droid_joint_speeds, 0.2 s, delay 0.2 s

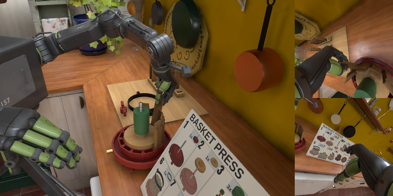R joints 118 76 -88 117 -94 61 -153, 478 -280 1222, 31 11 -94, 89 32 33, 96, tips 15 -12 123, 21 106 124, 4 106 125, -13 107 122, -28 104 102. L joints 112 20 -114 65 99 -100 101, 555 183 1083, -31 -18 -93, -37 -88 29, 7, tips 15 -35 124, 25 -57 126, 5 -57 126, -10 -43 56, -22 -42 51. Torso joints 452. Base. Camera 730 -478 1502, -28 81 -51, 95 32 -1

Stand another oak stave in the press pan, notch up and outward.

[0.00, 0.00, 0.00, 0.00, 0.00, 0.00, 0.00, 0.00, 0.000, 0.000, 0.000, 0.000, 0.000, 0.000, 0.000, 0.000, 0.000, 0.000, 0.000, 0.000, 0.000, 0.000, 0.000, 0.02, -0.07, -0.05, 0.05, -0.08, -0.03, 0.10, 1.00, 0.000, 0.000, 0.000, 0.000, 0.000, 0.000, 0.000, 0.000, 0.000, 0.000, 0.000, 0.000, 0.000, 0.000, 0.000, 0.000, 0.000, 0.000, 0.00]
